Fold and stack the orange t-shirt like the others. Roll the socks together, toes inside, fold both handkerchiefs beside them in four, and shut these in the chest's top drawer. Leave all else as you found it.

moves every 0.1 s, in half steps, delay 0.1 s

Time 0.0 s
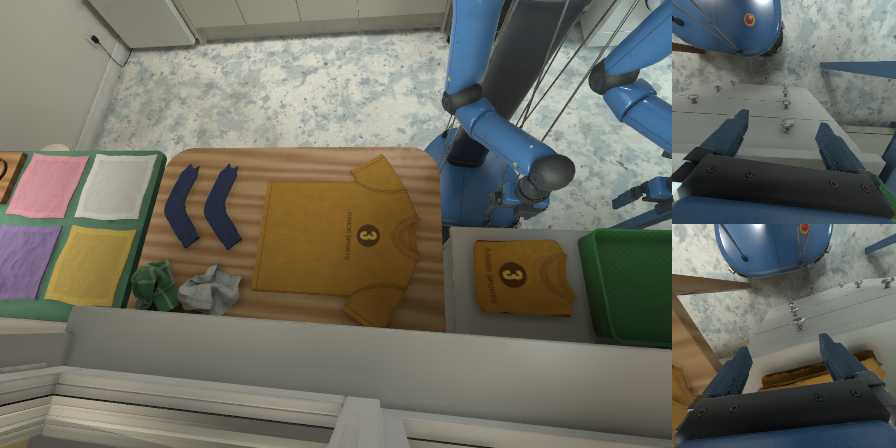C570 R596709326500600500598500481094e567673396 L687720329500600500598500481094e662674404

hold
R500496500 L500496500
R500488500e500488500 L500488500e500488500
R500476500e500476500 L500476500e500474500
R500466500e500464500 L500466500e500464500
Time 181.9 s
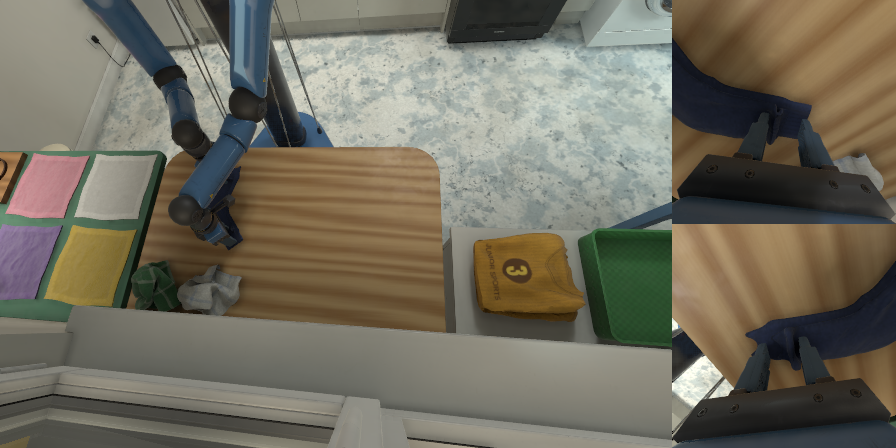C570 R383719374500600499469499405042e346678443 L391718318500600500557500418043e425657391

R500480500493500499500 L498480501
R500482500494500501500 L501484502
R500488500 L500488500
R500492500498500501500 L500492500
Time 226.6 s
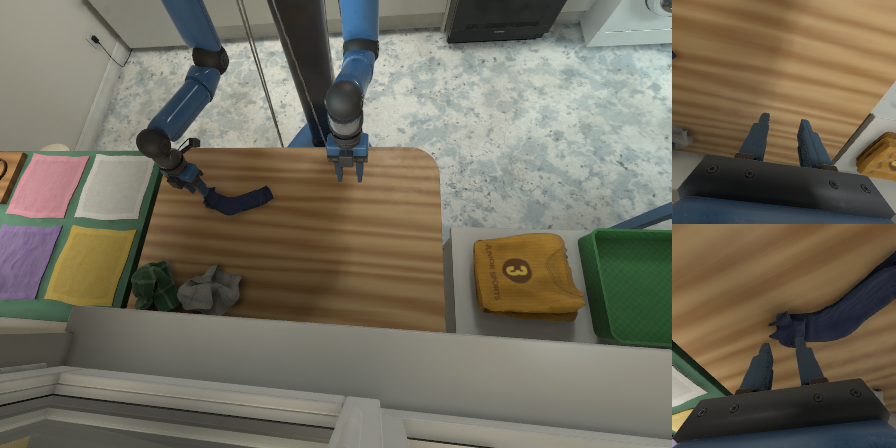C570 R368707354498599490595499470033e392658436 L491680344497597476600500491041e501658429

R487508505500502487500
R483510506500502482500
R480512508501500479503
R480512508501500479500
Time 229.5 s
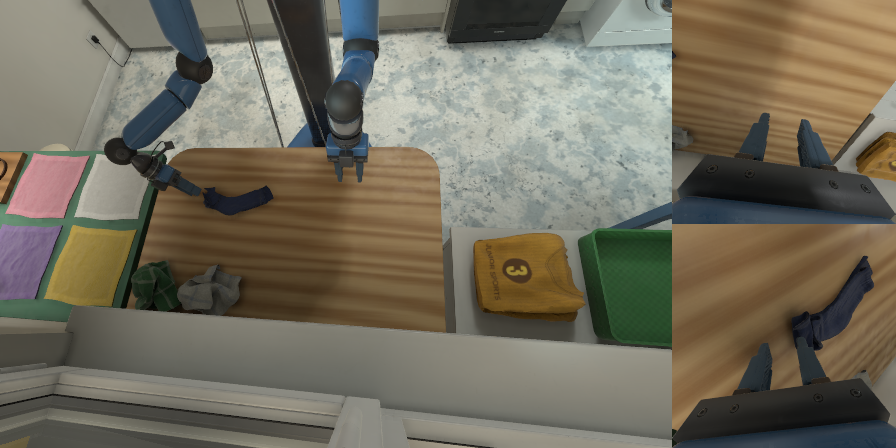C570 R360715357547587483581450470037e383656429 L491680344497597476600500491041e501658429

R526494493499504498500
R521500496
R512508496
R507512496
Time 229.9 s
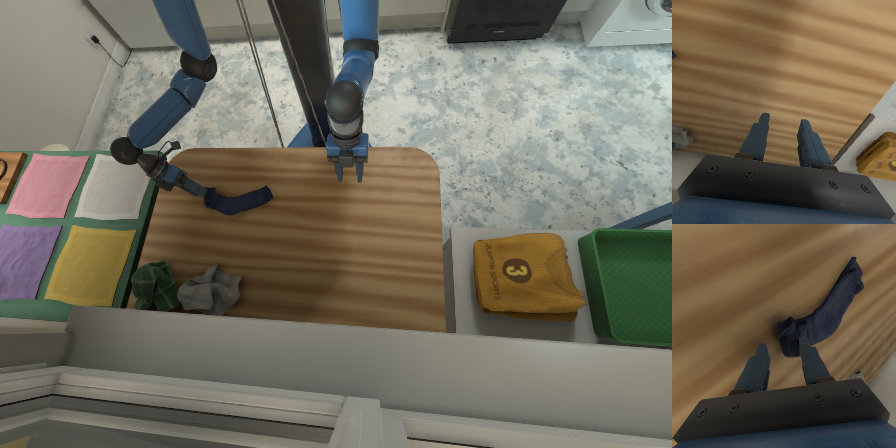C570 R365714356547586482580450468042e385657431 L491680344497597476600500491041e501658429

R505514497
R505512497
R504510498
R504506500
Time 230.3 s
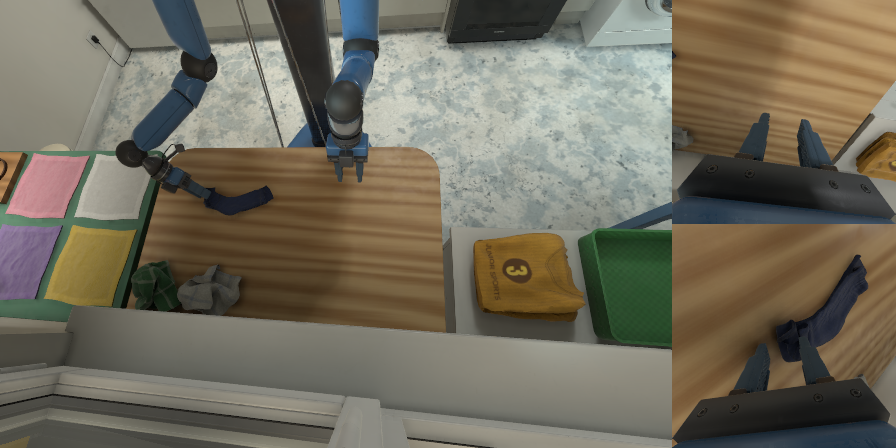C570 R367717355547586482580450468042e385657430 L491680344497597476600500491041e501658429

R503504501
hold
hold
hold
R502502499501500502497
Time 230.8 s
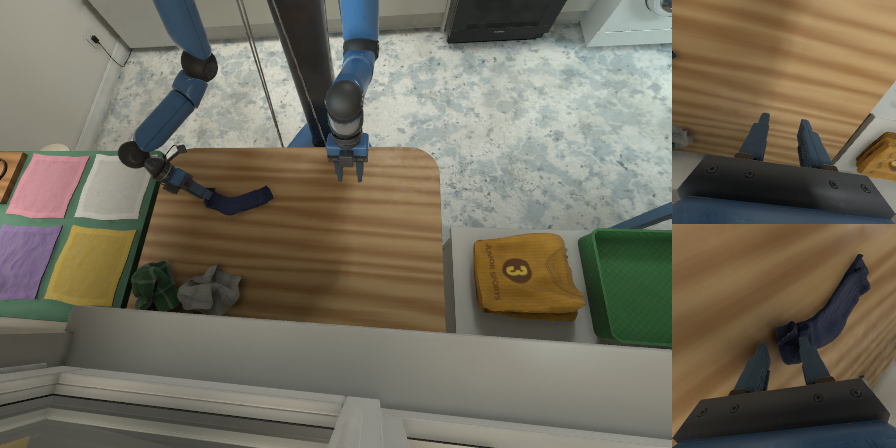C570 R367718355547586482580450468042e385657431 L491680344497597476600500491041e501658429

R502502499501500502493
R504502498
R505504497499500498490
hold
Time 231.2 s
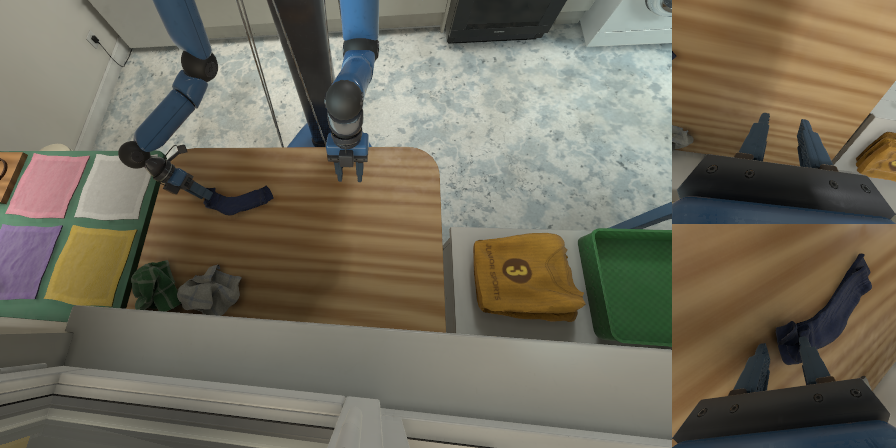C570 R367718355546587482581451468039e385657431 L491680344497597476600500491041e501658429

R504502498500500500496
R504502498
R504502498500500500497
R504500498
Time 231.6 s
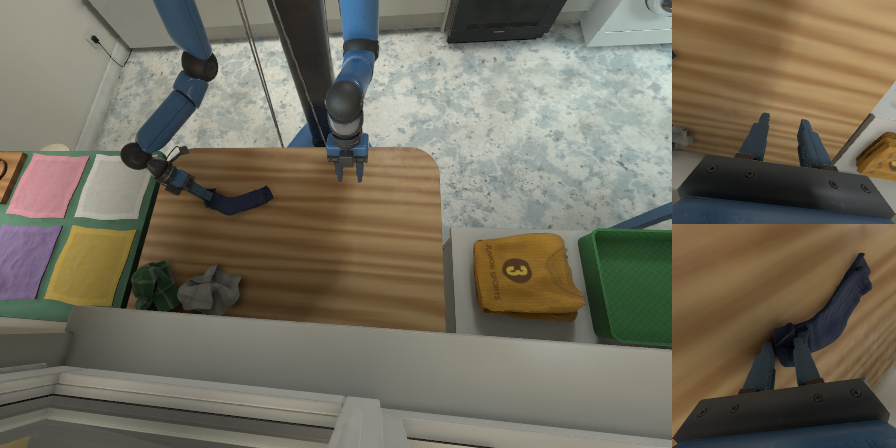C570 R368719354546587482581450468025e386657431 L491680344497597476600500491041e501658429

R504500500500500500496
R504502500
R504502498500500500497
R504502498
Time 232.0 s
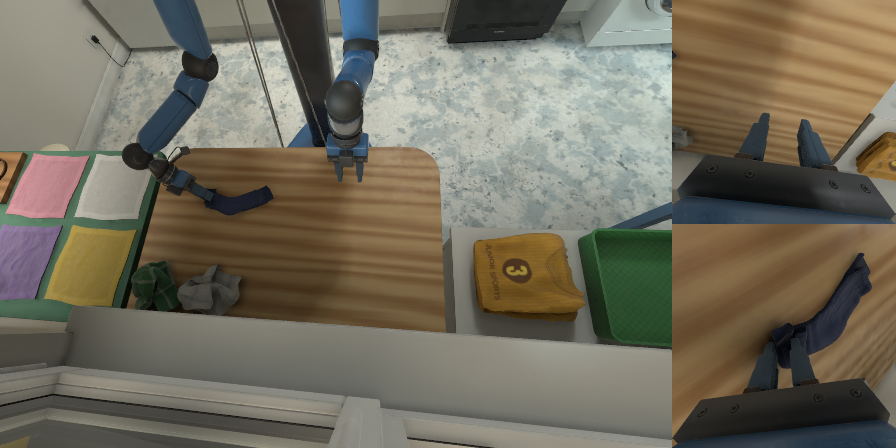C570 R369720354546587482581450468018e386657431 L491680344497597476600500491041e501658429

R502502499500500500496
R503502501
R504502498500500500497
hold
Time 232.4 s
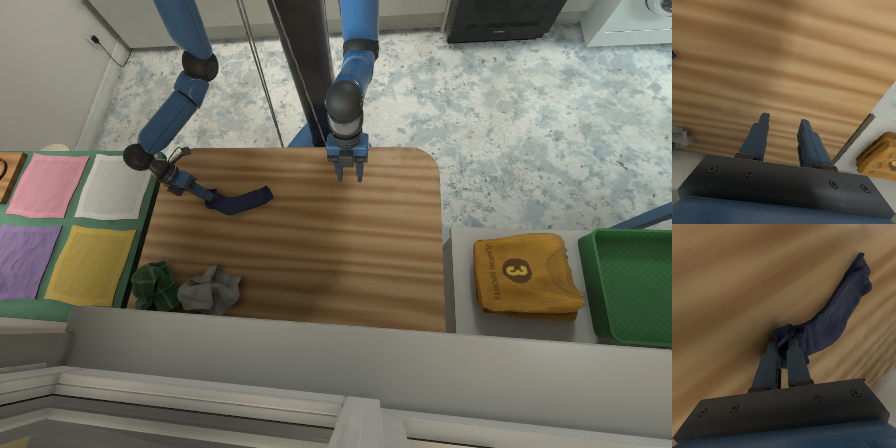C570 R370720354546587482581450468012e386657431 L491680344497597476600500491041e501658429

hold
R500500500500500500494
R500500500500500500494
hold
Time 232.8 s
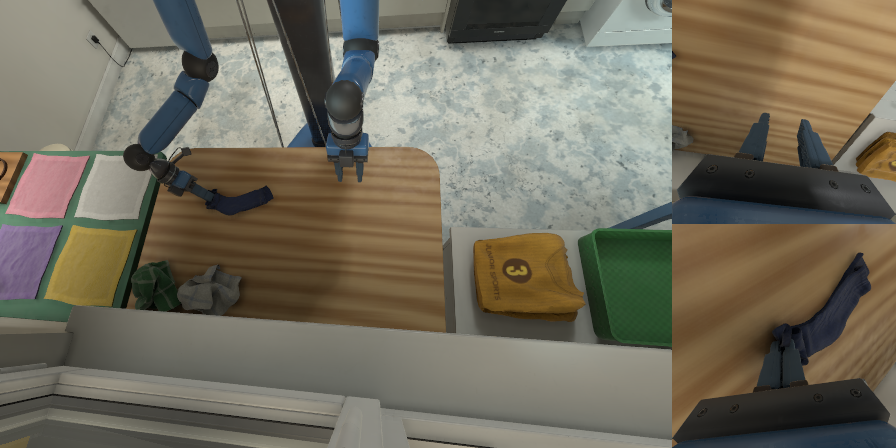C570 R370720354547587482581450468006e386657430 L491680344497597476600500491041e501658429

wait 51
R500500500502500504500
R500498500502500508500
R503496501504498512500
R503492501506498517500
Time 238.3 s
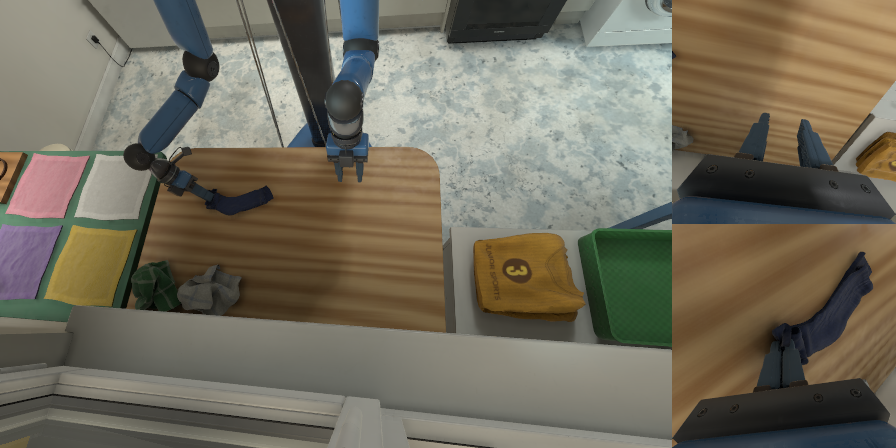C570 R370719354544588483582453468006e386657431 L491680344497597476600500491041e501658429

R502488499507498523500
R504486498508496525500
R504486500509496527500
R506486499509498527500
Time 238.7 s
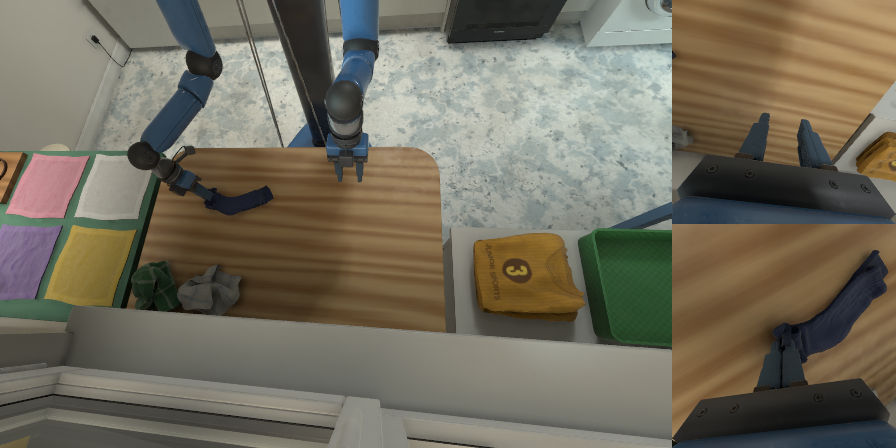C570 R371717353528595489590470468006e389657432 L491680344497597476600500491041e501658429

R507490496509498527500
R507492496509496527500
R507490496509496527500
R508490498509498527500
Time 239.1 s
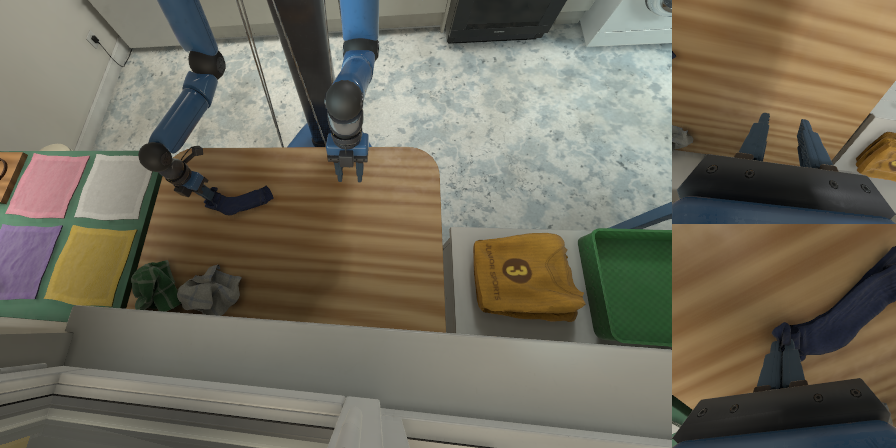C570 R372715353508600497594491468006e391657431 L491680344497597476600500491041e501658429

R509492495509498527500
R509492495509498527500
R510494497509498527500
R510496497507498528500
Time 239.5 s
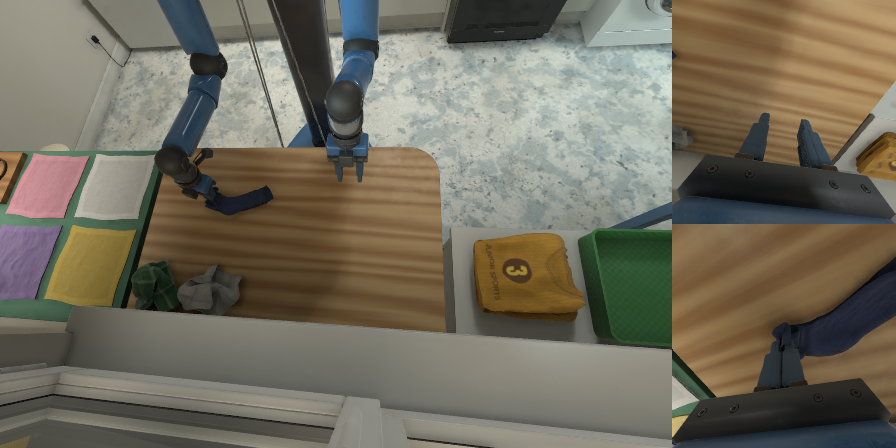C570 R374713352487599504594513470006e392657429 L491680344497597476600500491041e501658429

R510498497507496528490
R512498496507496528500
R512498496507498528500
R512498496507498528500
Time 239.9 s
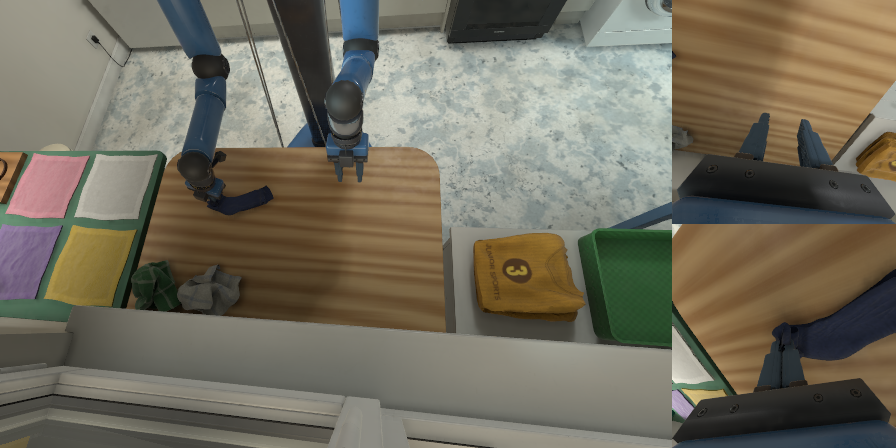C570 R377712351467594509590535473006e395656426 L491680344497597476600500491041e501658429

R512498496509498527500
R512498496509498527500
R512500496507498526500
R512504496506498524500
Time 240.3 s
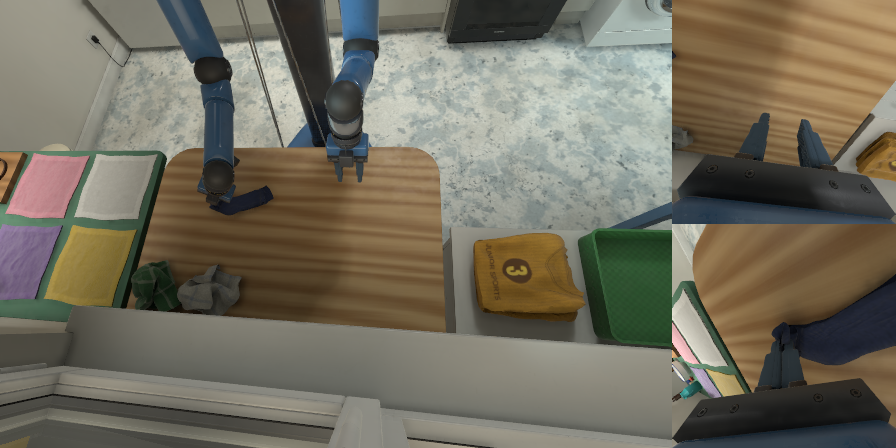C570 R379712350448584514581554478005e398655421 L491680344497597476600500491041e501658429

R510506497506496524500
R512504496507496526500
R513504498507498526500
R514504497506498524500
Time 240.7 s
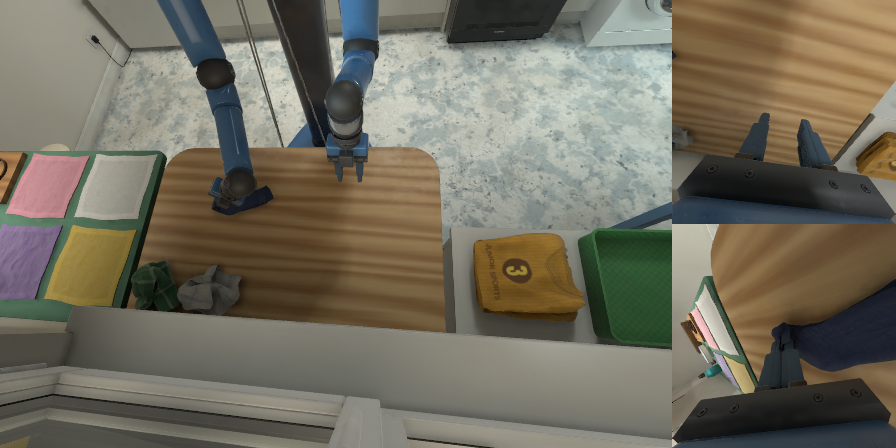C570 R382713349433572517570569482005e401653416 L491680344498597476600500491041e501658429

R512506496505496522500
R510508497505496522500
R510510497505496518500
R508508498505496513500
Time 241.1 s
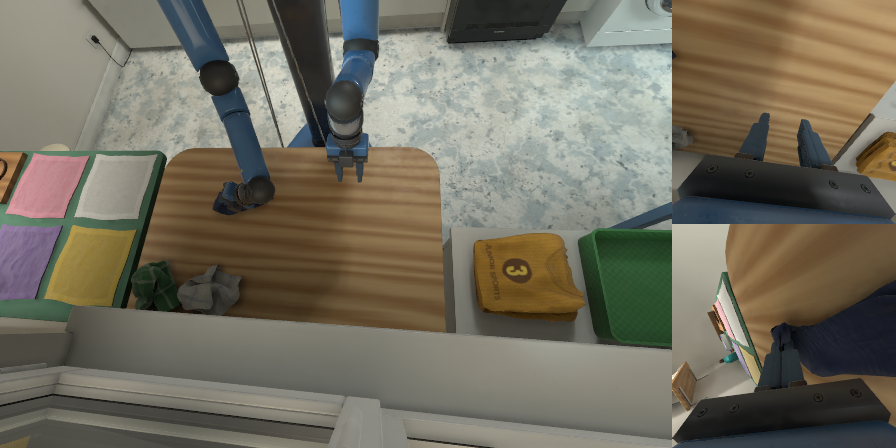C570 R384715349421559518557581487005e406650409 L491680344497597476600500491041e501658429

R504506500503496510500
R503504501501498506500
hold
hold
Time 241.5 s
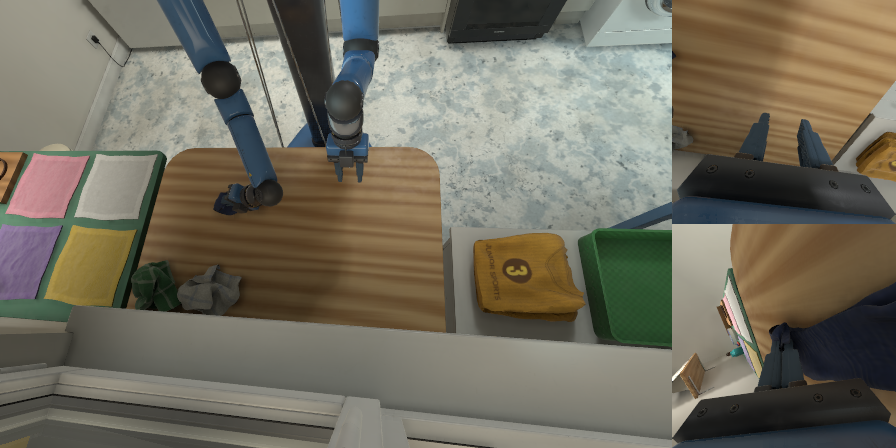C570 R385716349417553517552585489005e409648406 L491680344497597476600500491041e501658429

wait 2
R500500500501500502510
R500502500501500502503
R500502500500500500507
R498500501
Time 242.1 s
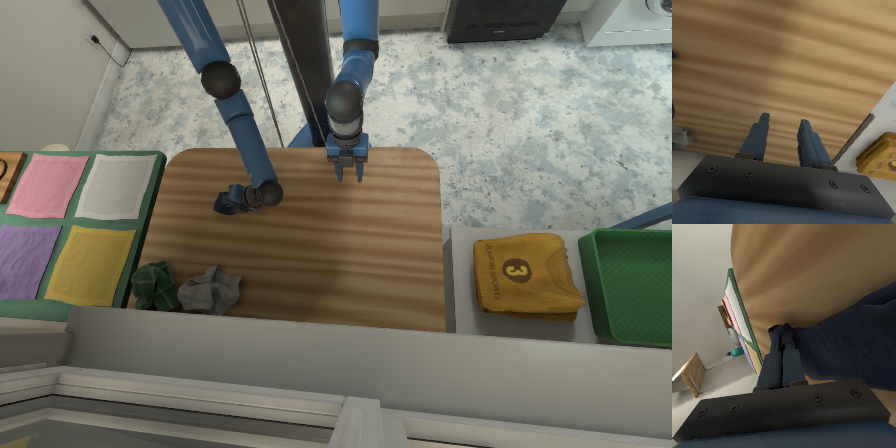C570 R385716349417553517552585490014e409648405 L491680344497597476600500491041e501658429

R496496502
R498494501
R502492499500500500504
R508490498
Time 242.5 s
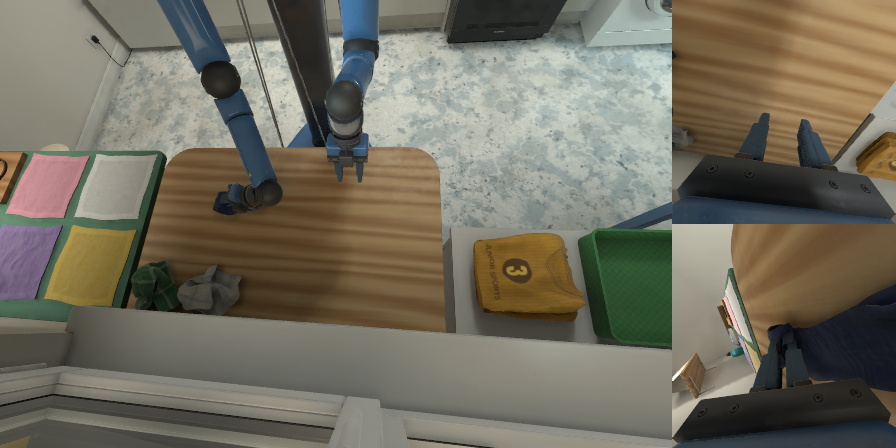C570 R385716349417553517552585489012e409648406 L491680344497597476600500491041e501658429

R513490498
R515490499
R516490496
R514492497
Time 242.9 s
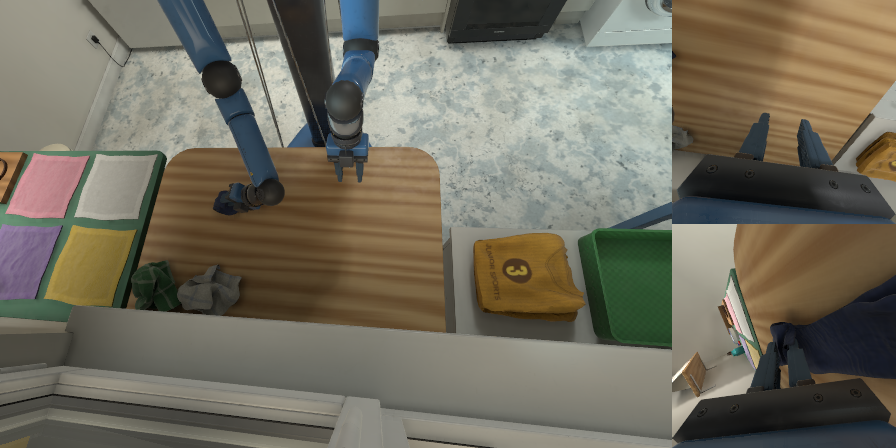C570 R387714348417553517552585489016e410648406 L491680344497597476600500491041e501658429

R511492499
R506496499
R504498500
R503498501
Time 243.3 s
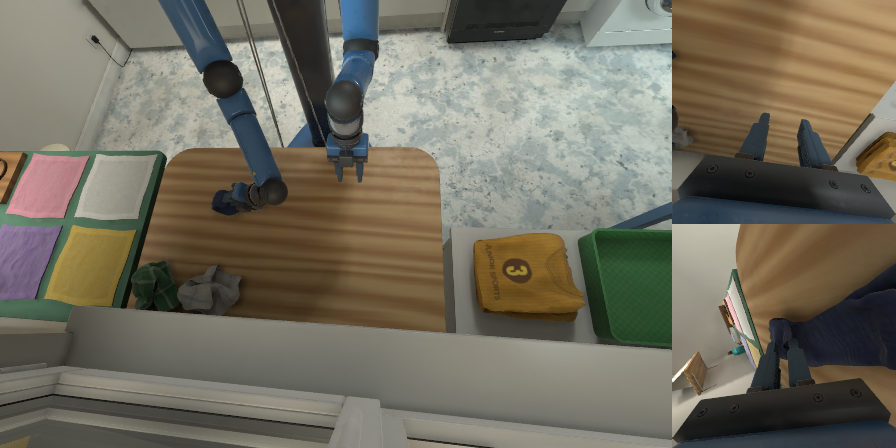C570 R390712348417553517552585489016e411648405 L491680344497597476600500491041e501658429

hold
hold
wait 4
R500498500499500498500
R500496500496500493503
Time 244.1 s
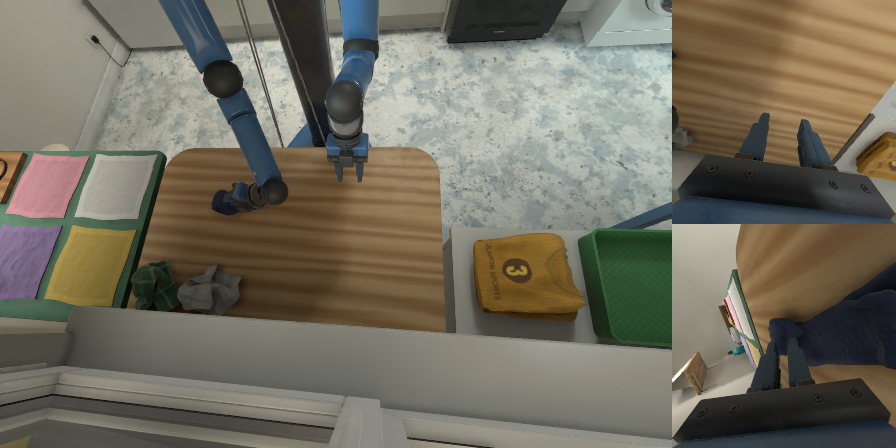C570 R390712348417553517552585489016e411648405 L491680344497597476600500491041e501658429

R498492501495500487500
R498488501494500480507
R498486501491498473500
R500484500489498470504
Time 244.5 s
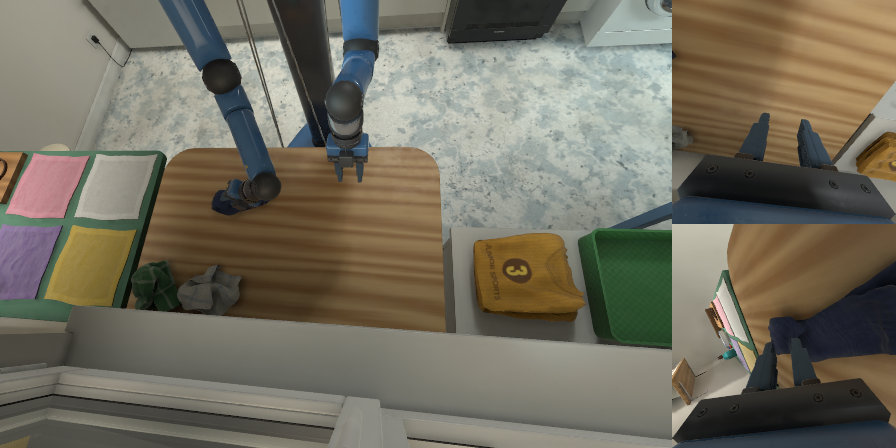C570 R390710348424564514562577486023e408650410 L491680344497597476600500491041e501658429

R500482500491500469500
R498482501491500469503
R494488501491498469500
R487494502490498467504
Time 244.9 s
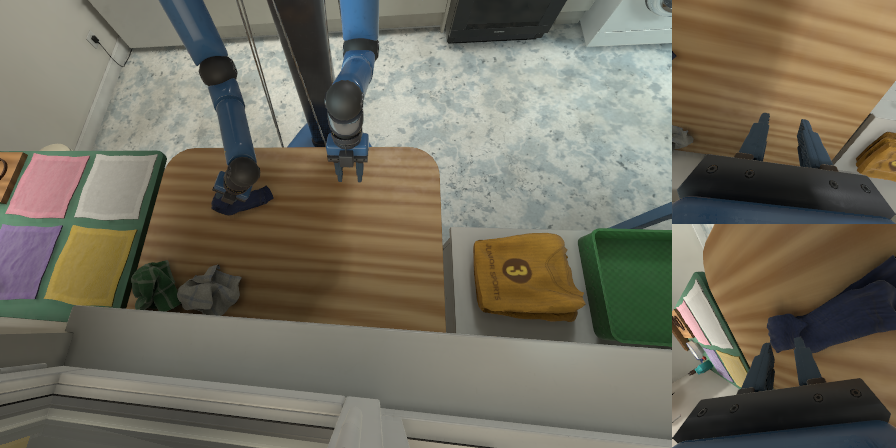C570 R390707348442581508579558481030e402654419 L491680344497597476600500491041e501658429

R482496505490498467500
R480498506491498469503
R480500506491498469500
R480500506491498469504
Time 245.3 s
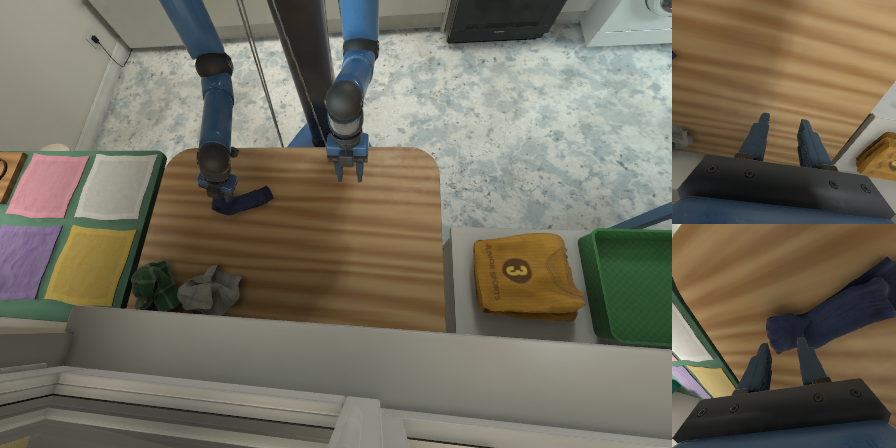C570 R386706349464593500591536479037e397656427 L491680344497597476600500491041e501658429

R482498505491496469500
R482498505491496469500
R484498504493498472500
R486498503494498476503
